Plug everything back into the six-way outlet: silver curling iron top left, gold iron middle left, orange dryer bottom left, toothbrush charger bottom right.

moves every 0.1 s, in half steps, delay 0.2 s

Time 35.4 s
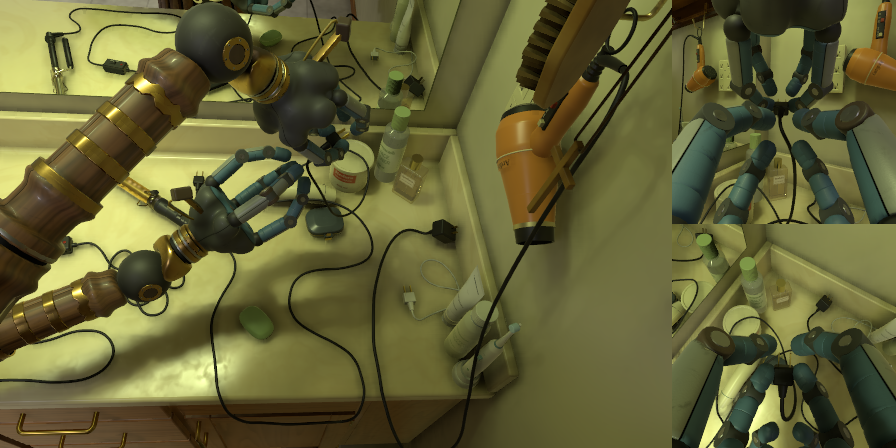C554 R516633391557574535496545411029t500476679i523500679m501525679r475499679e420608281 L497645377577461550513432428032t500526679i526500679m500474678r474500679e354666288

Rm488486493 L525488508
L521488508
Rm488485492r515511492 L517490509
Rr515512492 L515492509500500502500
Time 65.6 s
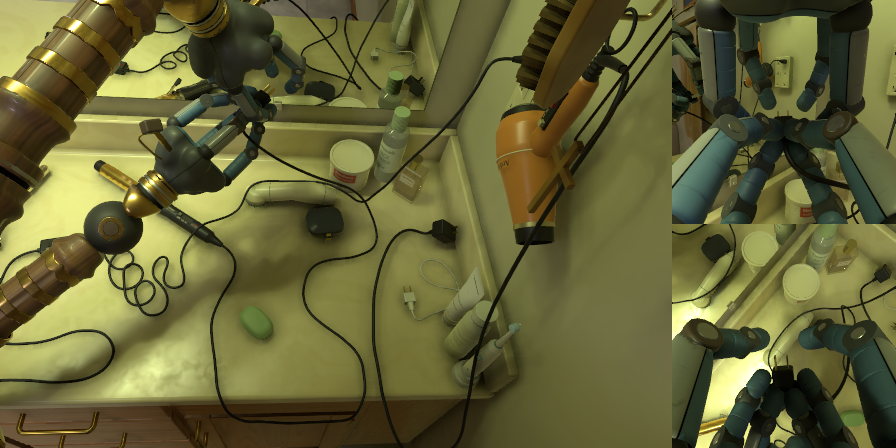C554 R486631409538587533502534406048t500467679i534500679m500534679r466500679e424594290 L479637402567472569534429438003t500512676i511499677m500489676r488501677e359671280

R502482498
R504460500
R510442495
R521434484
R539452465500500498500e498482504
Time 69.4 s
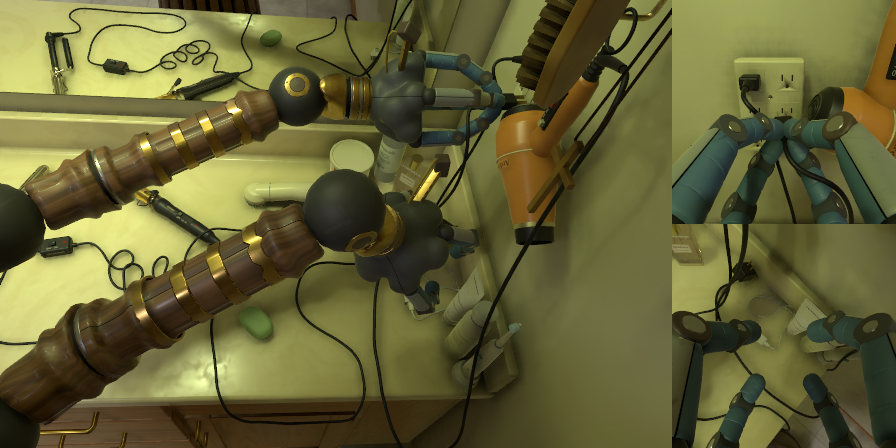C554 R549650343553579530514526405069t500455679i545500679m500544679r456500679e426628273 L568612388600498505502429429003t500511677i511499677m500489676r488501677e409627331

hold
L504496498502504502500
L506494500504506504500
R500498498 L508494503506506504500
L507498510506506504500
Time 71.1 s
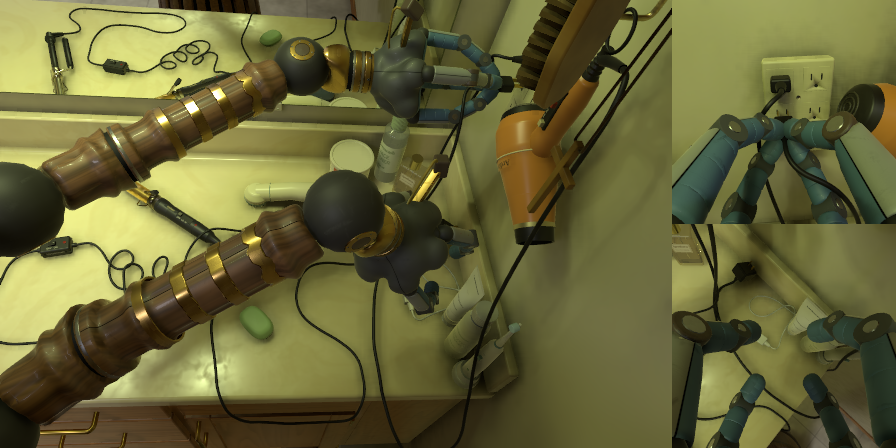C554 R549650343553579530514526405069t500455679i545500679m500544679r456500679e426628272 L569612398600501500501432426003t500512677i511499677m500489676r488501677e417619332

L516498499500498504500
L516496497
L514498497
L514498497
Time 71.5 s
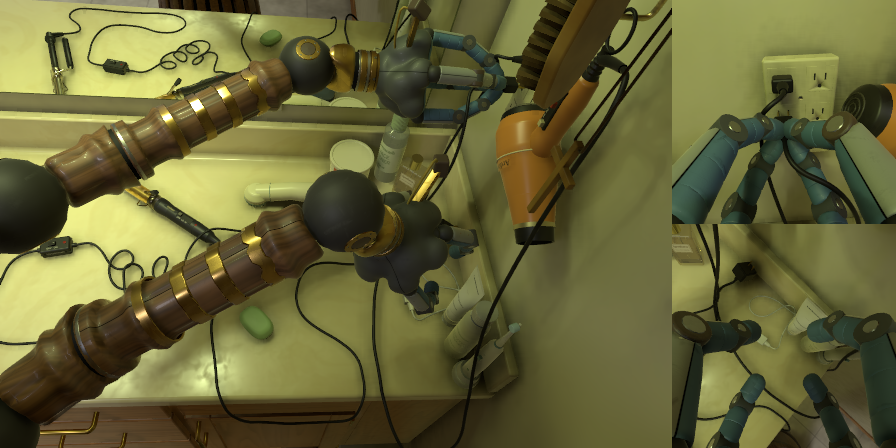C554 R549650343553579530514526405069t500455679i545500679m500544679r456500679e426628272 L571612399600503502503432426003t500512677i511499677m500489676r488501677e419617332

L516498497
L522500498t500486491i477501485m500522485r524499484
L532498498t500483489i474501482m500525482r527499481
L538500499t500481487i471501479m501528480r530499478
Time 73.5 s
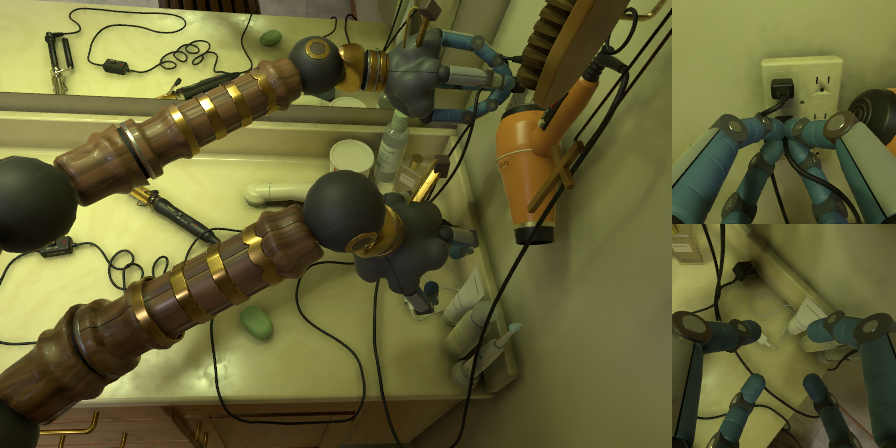C554 R549650343553580530514527405069t500455679i545500679m500544679r456500679e426628273 L574612399600503502503432426004t500513676i511500676m499489676r488501677e422615332

L473496494t500504501i513500503m500493502r493499502
L449496494i509500503m500499501r498500501
L427496496t500498500i506500502r501500500
L419496494500502498500i502500502
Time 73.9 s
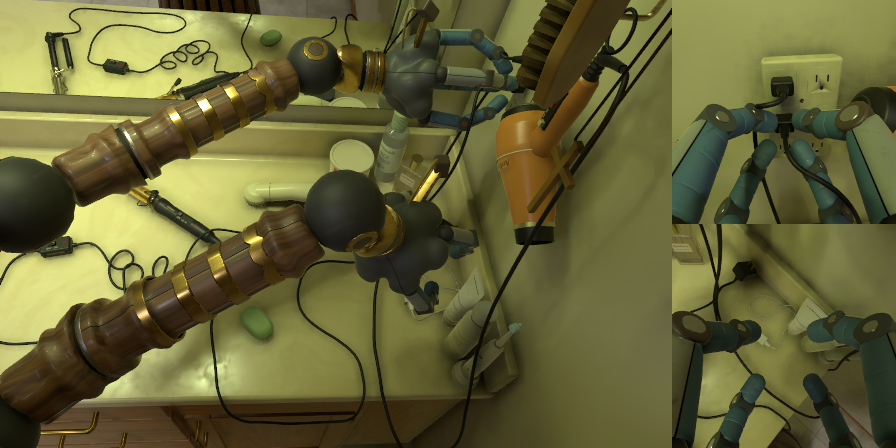C554 R549651343552580530514527405069t500455679i545500679m500544679r456500679e426628273 L572612399600503502503432427031t500525679i524500678m500475679r475500679e420617332

L417504494494504498500i497500500
L421510492488504497500i495500499
L427518490478506496500
L435528487469508494500i497500499
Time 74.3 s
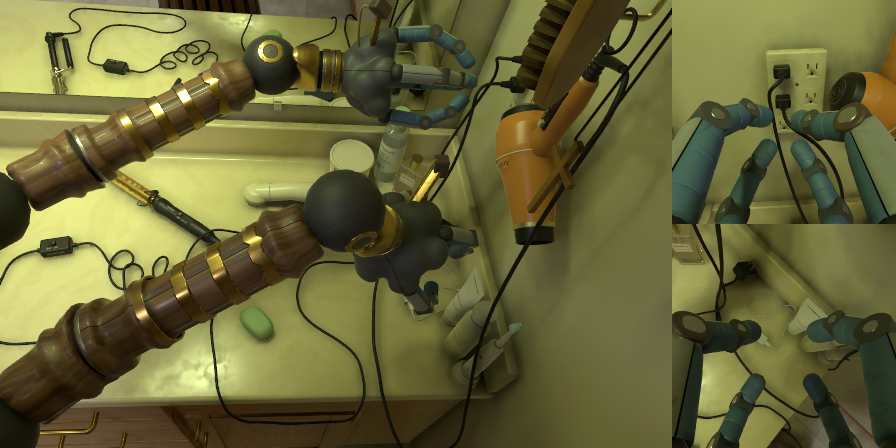C554 R549650343552580530514527405069t500455679i545500679m500544679r456500679e426628273 L556612398600502502503431428028t500524679i529500680m500476679r476500679e403624334

L447532490465508495500
L457534489465508495500
L461534489465508495500
L461532489463510495500
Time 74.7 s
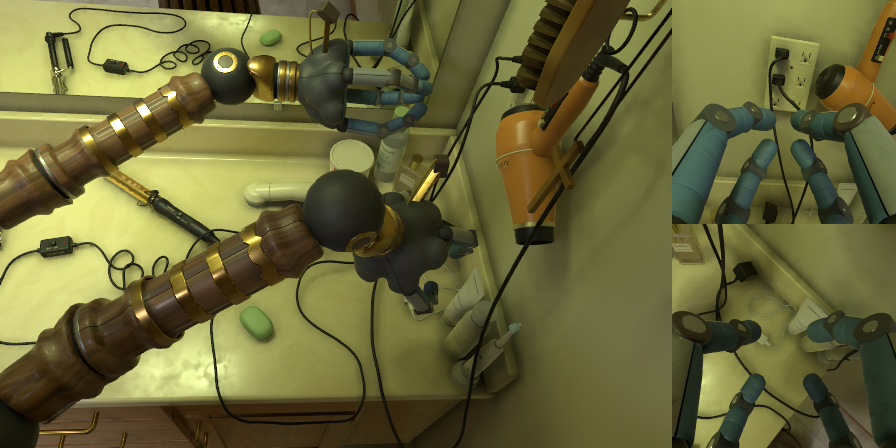C554 R549650343552580530514526405069t500455679i545500679m500544679r456500679e426628273 L541618396600498498497417444028t500524679i524500679m500476679r476500679e392633331

L459532489463510495500
L459532489466510497500
L461532489466510497500
L461532489466510497500
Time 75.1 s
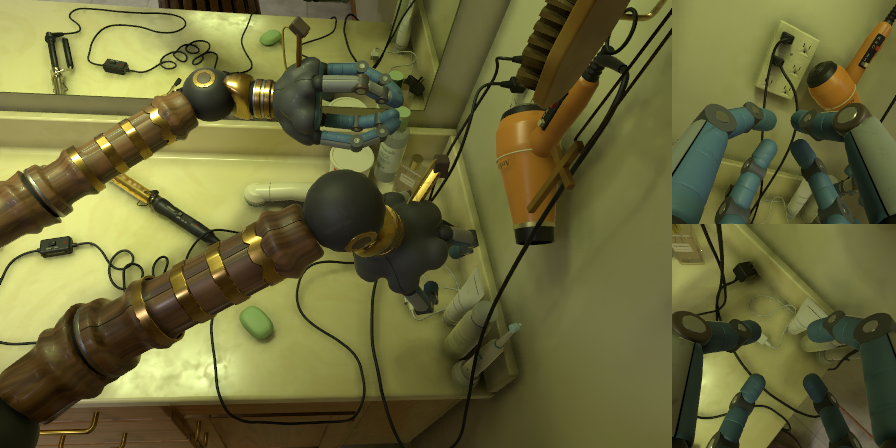C554 R549650343552580530514527405069t500455679i545500679m500544679r456500679e426628273 L533625394599493493491406468028t500524679i524500679m500476679r476500679e388639326

L461532489466510497500
L459532491466510499500
L461532489466512499500
L461532489466512499500
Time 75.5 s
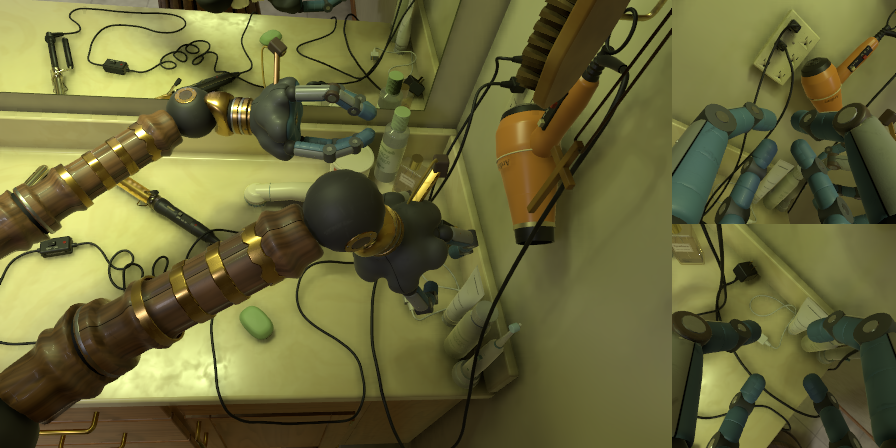C554 R549650343552580530514526405069t500455679i545500679m500544679r456500679e426628273 L523632392599487488487401495028t500524679i524500679m500476679r476500679e384644322

L461532489466512499500
L461532489466514499500
L463532489466514501500
L461532489466514501500
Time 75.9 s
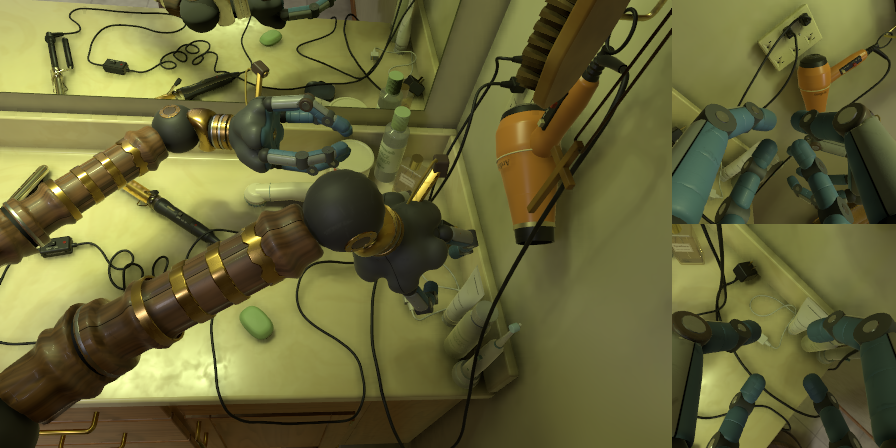C554 R549650343553580530514526405069t500455679i545500679m500544679r456500679e426628273 L514640390597482484486404523028t500524679i524500679m500476679r476500679e380647319

L461532489466514501500
L461532489468516501500
L463530489468516501500
L465528489470514502500
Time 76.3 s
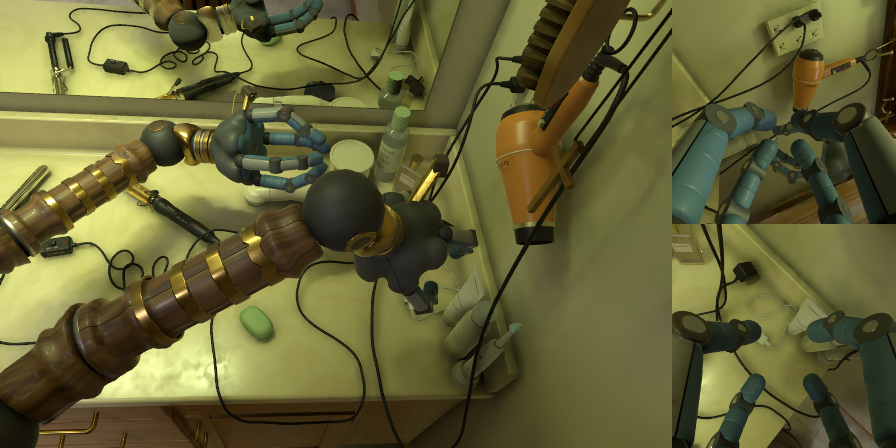C554 R549650343553580530514526405069t500455679i545500679m500544679r456500679e426628273 L505647388595477480489413549028t500524679i524500679m500476679r476500679e378649318

L471524490476512502500
L479516494484508501500
L492506495492504501500
L498500496
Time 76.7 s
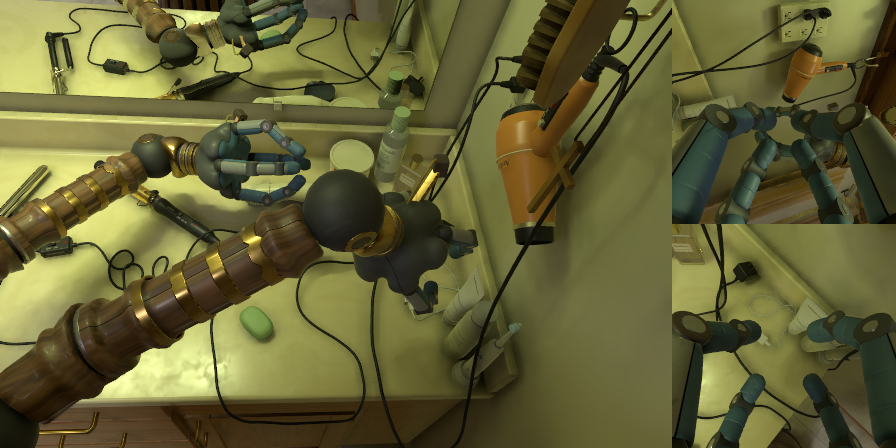C554 R549650343553580530514526405069t500455679i545500679m500544679r456500679e427628273 L497653386593473476496426568028t500524679i524500679m500476679r476500679e377650317

L502498496500502500500
hold
hold
hold
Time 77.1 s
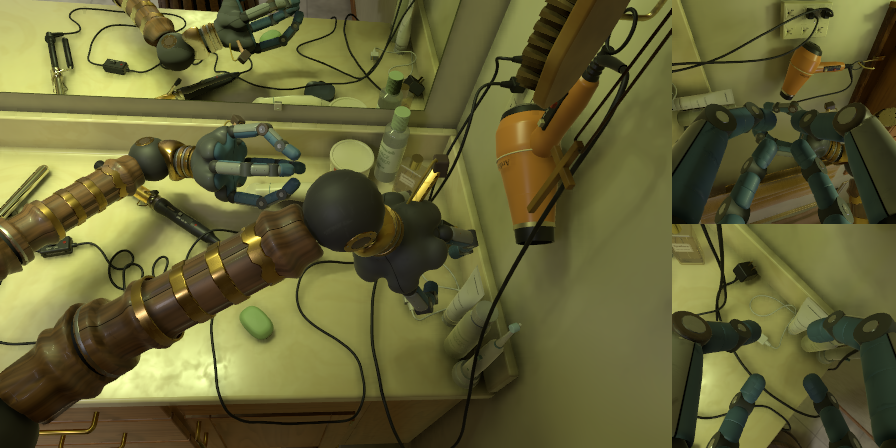C554 R549650343553580530514526405069t500455679i545500679m500544679r456500679e427628273 L496654386593472475497429571028t500524679i524500679m500476679r476500679e377650317

hold
L502498496
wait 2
R503510512496504494500t500501500i499500500m500498500r501500500 L496494502492498503500
R506524526491512489500t500504499i494500498m500493498r506500498 L489490509484496505500
R507538542487516483500t500501500i499500500m500499500r501500500 L483486515478496506500
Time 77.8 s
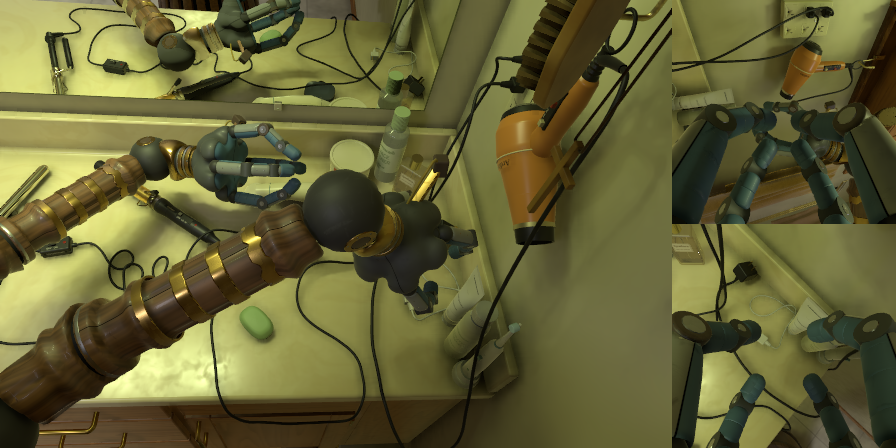C554 R549651344553579529514526404069t500455679i545500679m500544679r456500679e427628273 L496654386593472475497430571028t500524679i524500679m500476679r476500679e377650317

R508546550482518481500t500504499i495500499m500495499r505500499 L479482520472496506500
R510552551478518480500t500500501i501500501m500502501r498500501 L480482524470494506500
R512554547476514478500 L480482524471494508500e468500499
R511552541474508478500 L480482522471494508500e466498501
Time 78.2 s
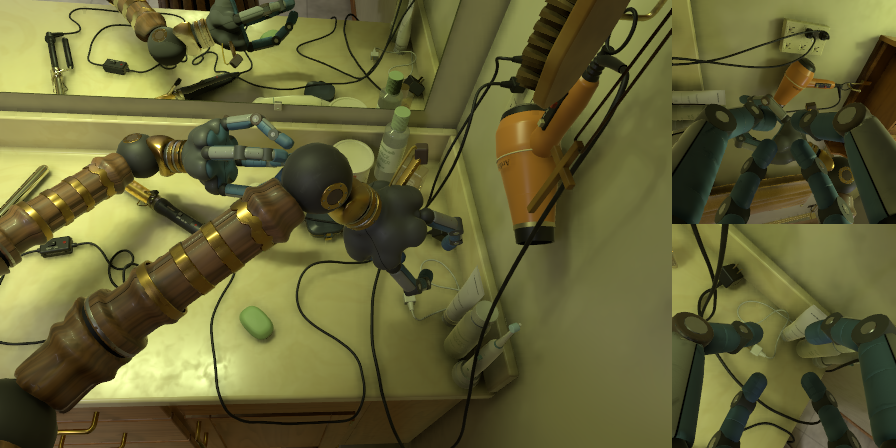C554 R551659353565575513504513401062t500459678i541500678m500540678r459500678e430631274 L492651391595472483498444583028t500524679i524500679m500476679r476500679e372651315

R511548535472504480500t500499500 L478480522471494508500
R510546527471498482500 L477480520471494508500
R510542519471490484500 L478480522470494506500
R509536509471486486500 L480480522472496506500
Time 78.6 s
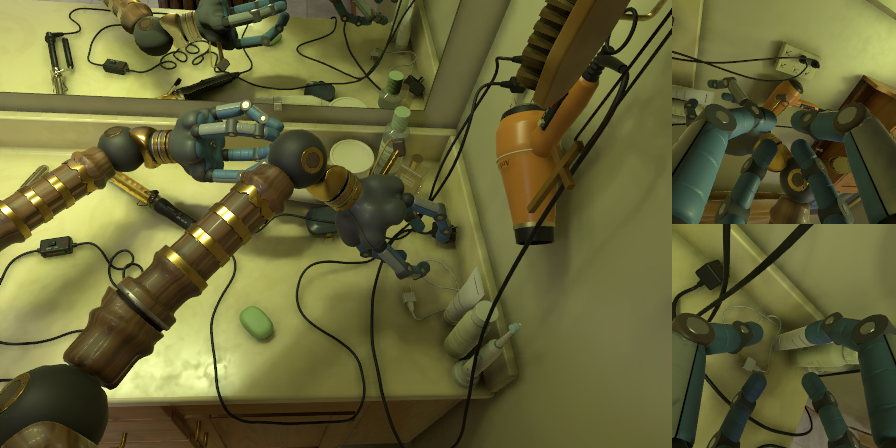C554 R553670362577563493498492400065t500458679i542500678m500542679r458500678e440635279 L488648397597475494497464593028t500524679i524500679m500476679r476500679e364652313

R508530503473482486500e521522492 L481480520473496508500
R508526495475478486500 L483486515478496506500
R505522490477476488500 L487488511484496503500
R507518483479474488500 L496492504492498503500
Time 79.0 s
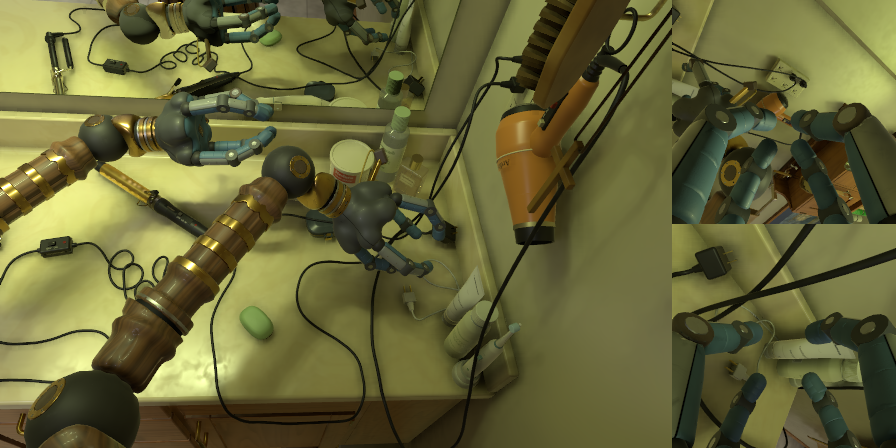C554 R555678364585552490507469405065t500457679i542500678m500542679r457500678e447640279 L483644402598480502495485599028t500524679i524500679m500476679r476500679e357650313

R509516481481472487500 L500496500
R523518490483474489500
R541518505485476491500e525524484
R558518528489484493500e538502523
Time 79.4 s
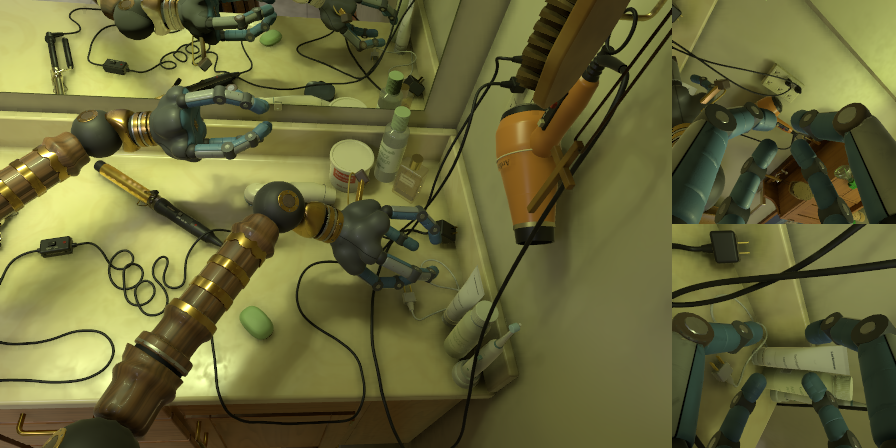C554 R557682362591542500521453414065t500457679i542500678m500542679r457500678e448649268 L482644404598481504494490599028t500524679i524500679m500476679r476500679e355650313

R566518547
R553514560
R529508568
R512502571
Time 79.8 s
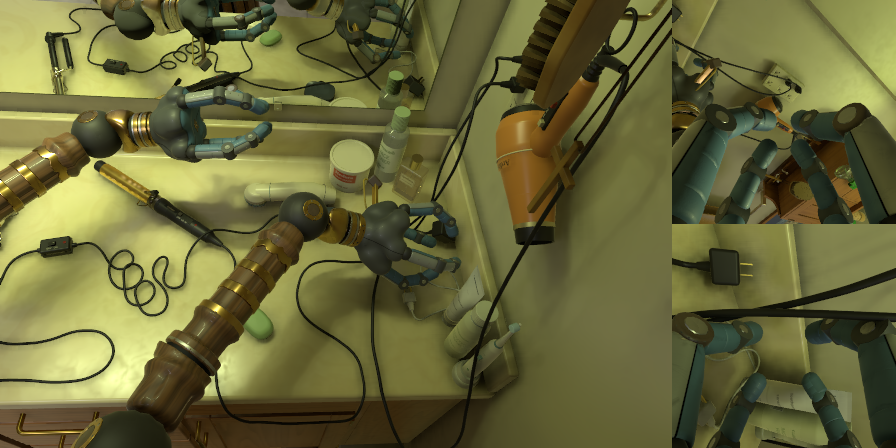C554 R569686370592538505526447420065t500457679i542500678m500542679r457500678e455651271 L482644404598481505493490599028t500524679i524500679m500476679r476500679e355649313

R503500570e547454567
R503500562e545454561
R502500550
R502498528
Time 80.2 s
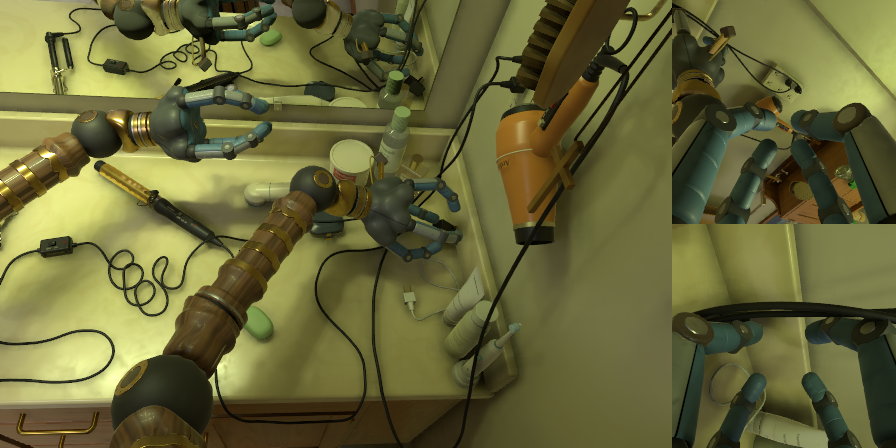C554 R572687385592538505526447419065t500457679i542500678m500542679r457500678e466643285 L481644404598481505493489599028t500524679i524500679m500476679r476500679e355650313

hold
hold
hold
hold
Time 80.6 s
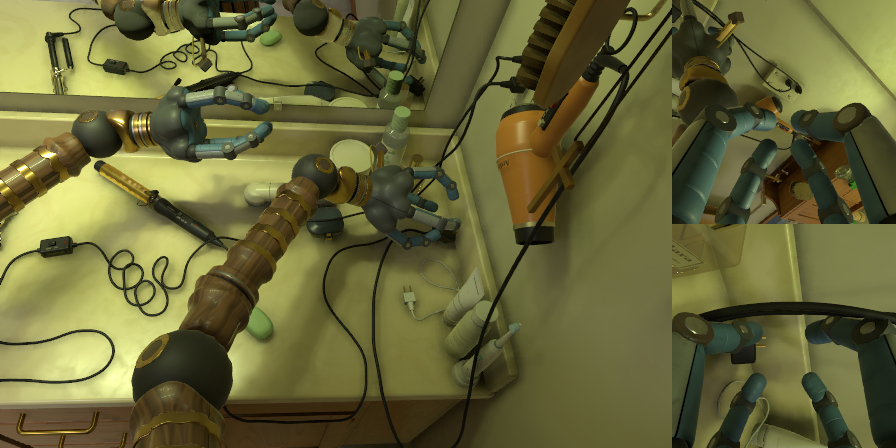C554 R572687391592538505526447419065t500457679i542500678m500542679r457500678e471638291 L482644404598481504494489599028t500524679i524500679m500476679r476500679e355650313

hold
hold
L502498498
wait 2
R518506499498502502500
R532514499
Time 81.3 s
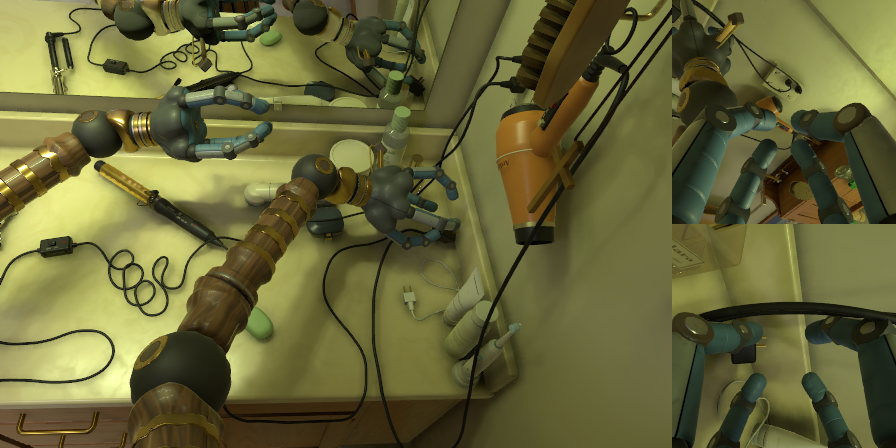C554 R572687391592538506527447419065t500457679i542500678m500542679r457500678e470639291 L482644404598481504494489599028t500524679i524500679m500476679r476500679e355650313

R528522500498502502500
R516528499t500503500i498500500m500497500r502500500
R508530497t500508500i492500500m500492500r508500500
R502528498t500511500i489500500m500489500r511500500
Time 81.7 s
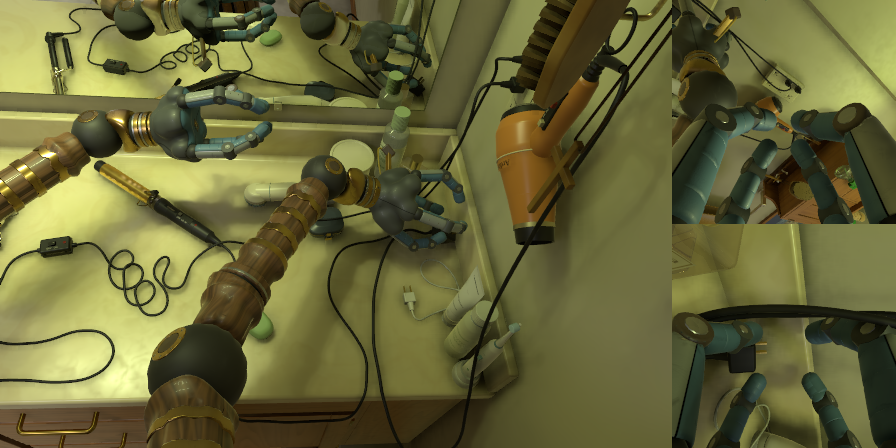C554 R576691391592539504526446420065t500457679i542500678m500542679r457500678e476637293 L482644404598481504493489599028t500524679i524500679m500476679r476500679e355650313

R500516496t500504499i494500498m500493498r506500498
R502506496t500514494i480500491m500479491r521499491
Rt500524488i468500483m500467482r534497482
Rt500526487i468500482m500467481r537497480
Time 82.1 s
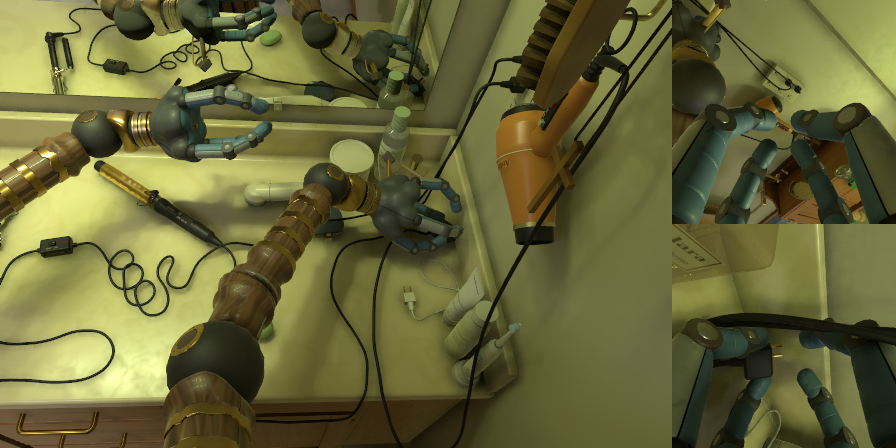C554 R577696392592539504526447420048t500466679i534500678m500533679r464503679e480637294 L481644404598481504493489599028t500524679i524500679m500476679r476500679e355650313

Rt500522488i480500489m500481488
Rt500521489i491501495m501491495r529486484
Rt500519490i493502497m501493497r526486486
Rt500518491i497503499m500495498r523485488
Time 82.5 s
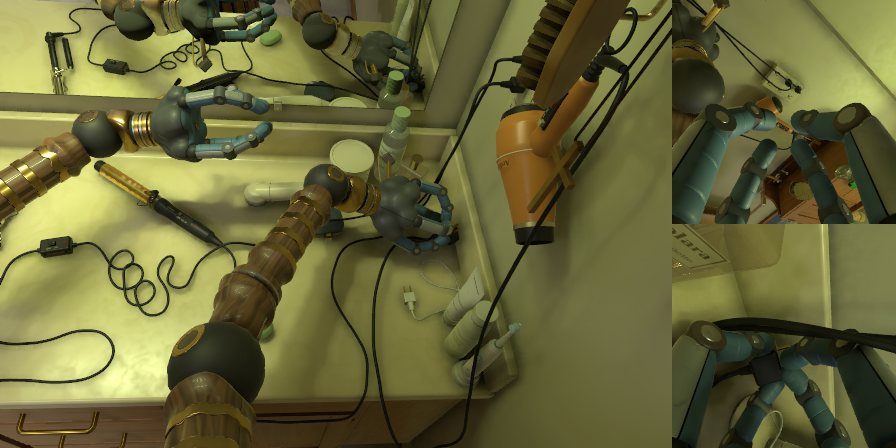C554 R577696392592540504527447420017t500473676i510498666m499509666r473514674e480638294 L482644404598481504494489599028t500524679i524500679m500476679r476500679e355650313

Rt500516492i498503500m499496499r521485490
Rt500514494i501503502m499499501r518485492
Rt500512495i504503503m499502502r515485494
Rt500509497i506503504m499504504r512485496
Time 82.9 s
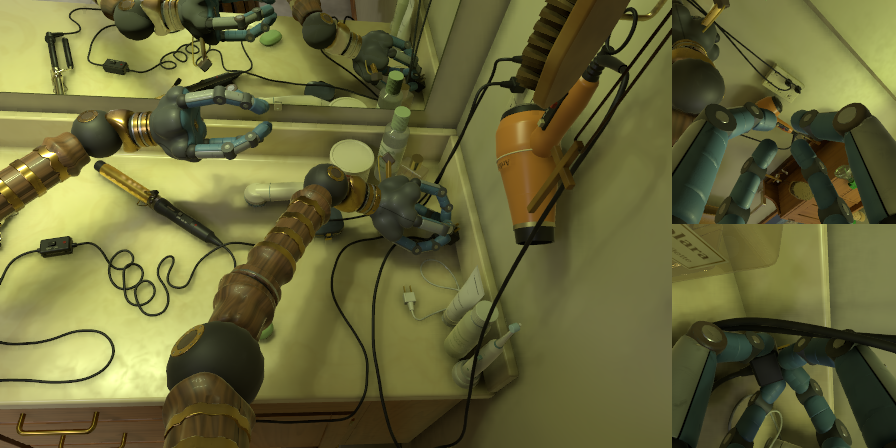C554 R577696392592540504527447420017t500473677i509497667m501510668r474515675e480638294 L482644404598481504494489599028t500524679i524500679m500476679r476500679e355650313

Rt500506498i508502505m499507505r508485498
Rt500505498i509501505m499508505r506486499
Rt500505498i508500504m500508504r504487499
Rt500504498i507500503m500507503r504488499
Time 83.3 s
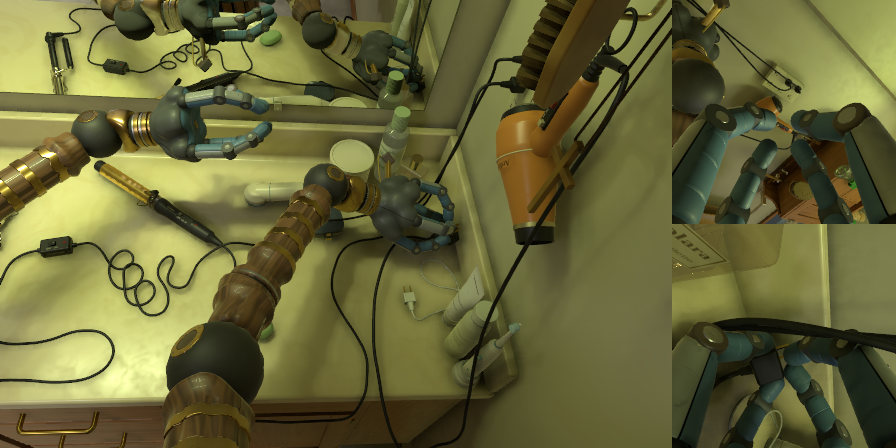C554 R577696392592540504527447420023t500472678i515500672m500514672r473513676e480638294 L482644404598481504494489599028t500524679i524500679m500476679r476500679e355650313

Rt500504499i506500503m500505503r504489499
Rt500503499m500504502r505490499
Ri503500502m500503502r505491499
Ri502500501m500503501
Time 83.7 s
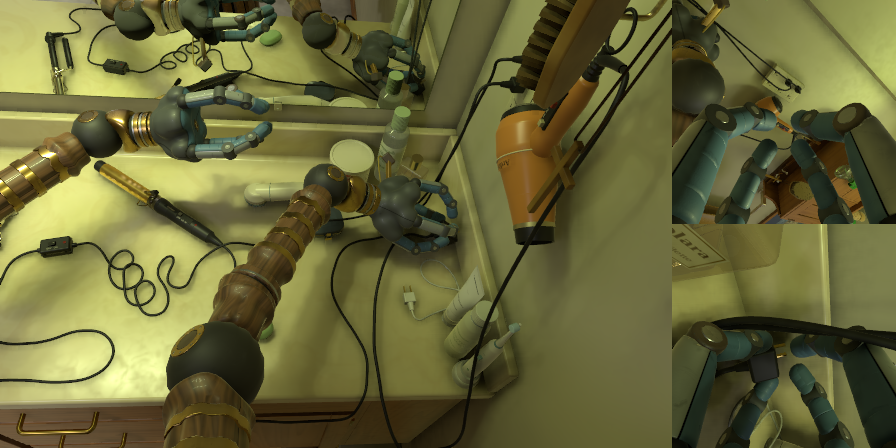C554 R577696392592540504527447420033t500470679i524500676m500523676r468509679e480638294 L482644404598481504494489599028t500524679i524500679m500476679r476500679e355650313

R502494496t500503499i502500501r505493498
R496474496
R489452493i502500500m500501500r506493498e472490504
R480432479
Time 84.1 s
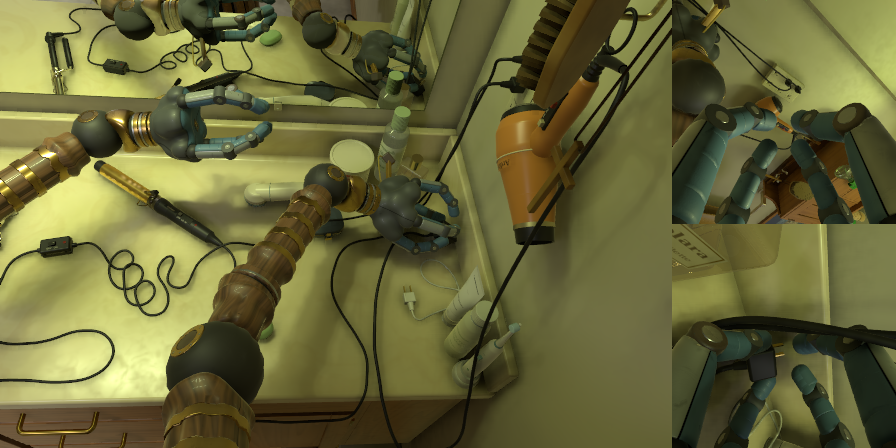C554 R577696392592540504527447420037t500469679i526500678m500526678r466507680e479638294 L482644404598481504494489599028t500524679i524500679m500476679r476500679e355650313

R477426462
R479442435500502500500
R481460417e438530449
R475468414e439530445
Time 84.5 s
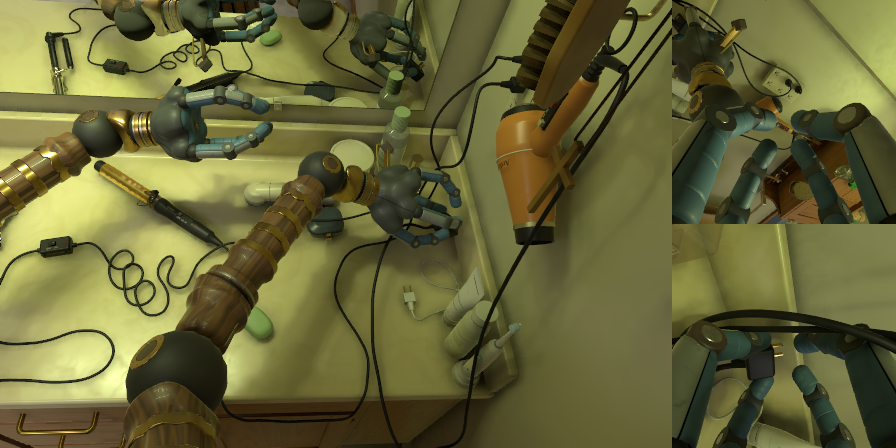C554 R573683388591540504527447420039t500468680i528500678m500527678r465505680e467639289 L482644404598481504494489599028t500524679i524500679m500476679r476500679e355650313

R462464425e446524448
R442462448m500501500e451510460
R426460472r506495498e454498474
R416458482e456490481
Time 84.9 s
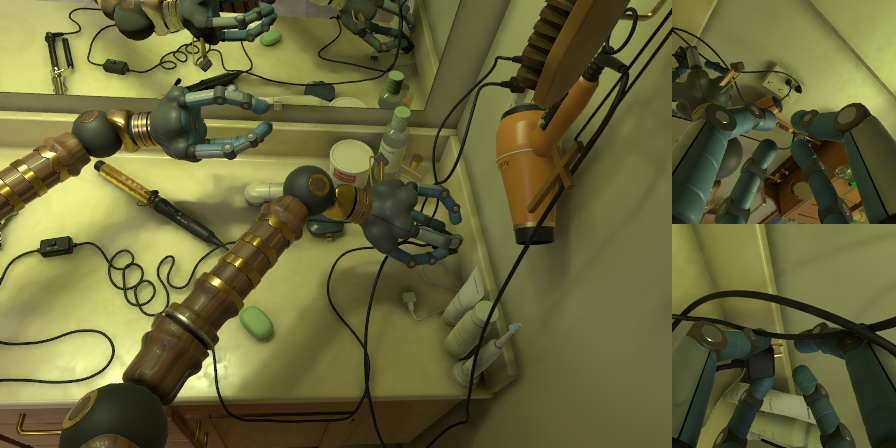C554 R567675371591540505527447420039t500468680i528500678m500527678r465505680e452646276 L482644404598481504494489599028t500524679i524500679m500476679r476500679e355650313

R419456490498502502500e459482487
R435454511501498512500e463462513
R456452533506496522500e467440541 L504498496t500501500i501500500m500499500r499500500
R476452548508496529500e475422560 L515494487494504504500
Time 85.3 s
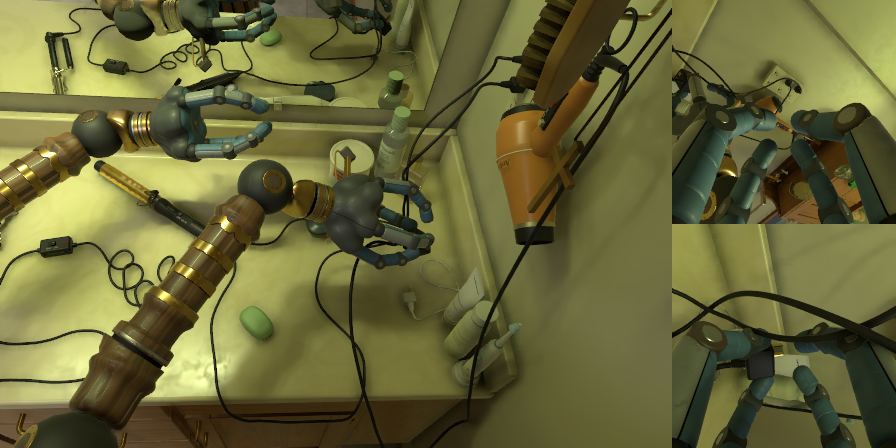C554 R550666366591541504528447420040t500468680i528500678m500528678r464505680e441645269 L481644404598481504494489599028t500524679i524500679m500476679r476500679e355649313

R490454549511494533500e485420563 L526490478487510507500
R495456542513494533500e488420557 L538486467481516510500
R495458535515494533500e488420551 L547482460477520512500
R492456525517494533500 L551480456475520514500
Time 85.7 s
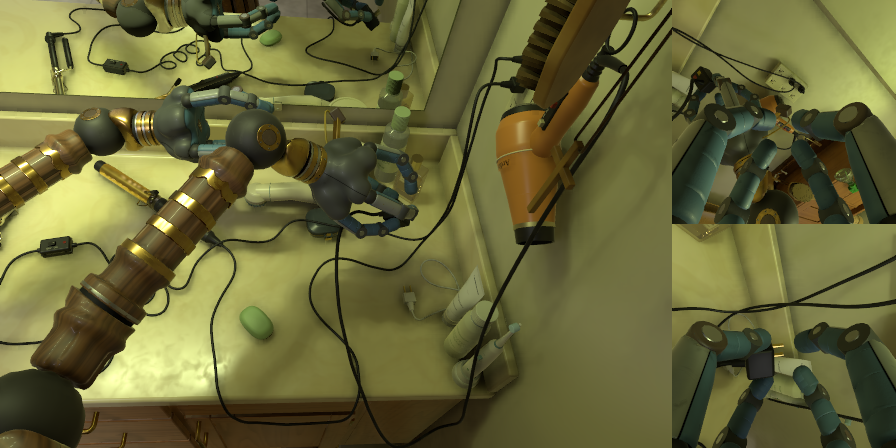C554 R543657376581558510540458419040t500468680i528500678m500528678r464505680e435631278 L484643402599484502497494600029t500524679i525500679m500475679r475500679e354648315

R489458517516494531500 L551480456473520516500
R487458507516494531500 L549482456475520516500
R486460501518494531500 L547482458477518516500
R483460491520494530500 L539484465481514514500
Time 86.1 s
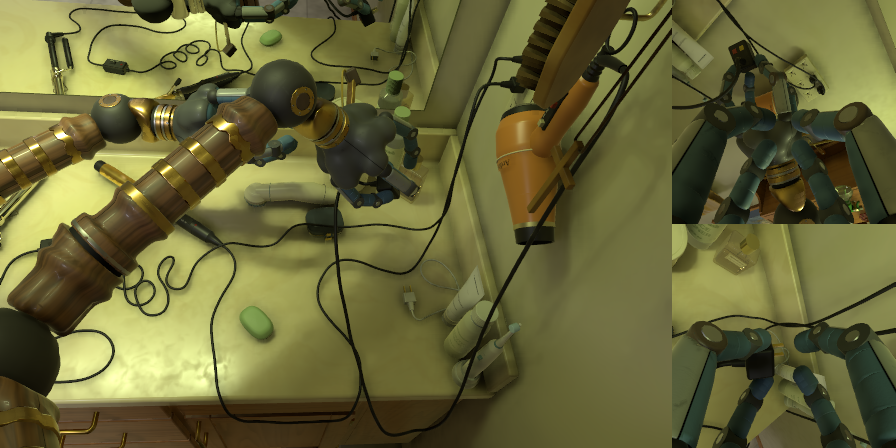C554 R540649383564574521552478417040t500468680i528500678m500528678r464505680e431615287 L495640393599492489512514598030t500524679i525500679m500475679r475500679e354639323

R483462483520494529500e483442511 L528488476487510511500
R480462477520494527500 L515492487
R480466473520494527500 L504498494498500502500
R484472475516494521500
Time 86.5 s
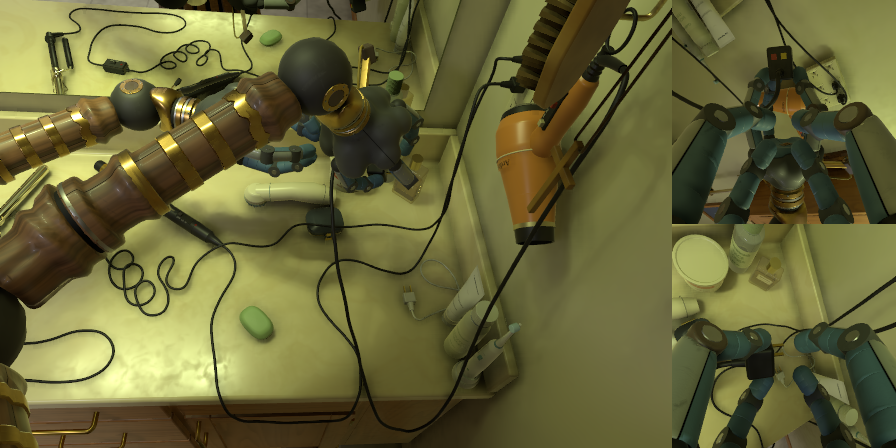C554 R536641382545582535558503419040t500468680i528500678m500528678r464505680e427602289 L503637386598500479520530593030t500524679i525500679m500475679r475500679e357631330

R490480481511496515500 L500498498500500500500
R497490488
hold
hold
